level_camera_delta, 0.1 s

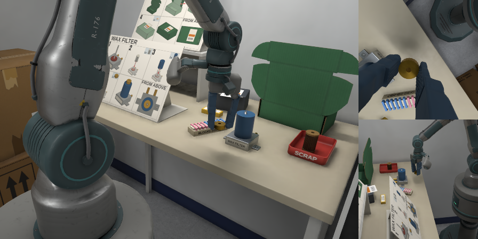R 111 335 728, 0 100 0, -100 0 2, 32. Camera 432, 1 41 91, 100 -3 0

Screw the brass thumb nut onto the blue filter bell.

R508477498499462500495
